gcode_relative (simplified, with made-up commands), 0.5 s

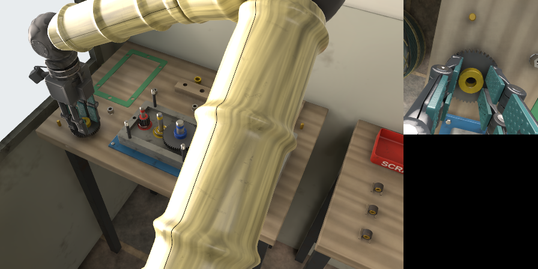R 640 93 42, -1 -1 -100, 97 -26 0, 31. Camera 116 -295 707, 62 12 -77, 20 -98 0

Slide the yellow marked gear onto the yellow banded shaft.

G91 G1 X0.5 Y-1.3 Z13.7 A0.0 B0.0 C0.0 S0.0
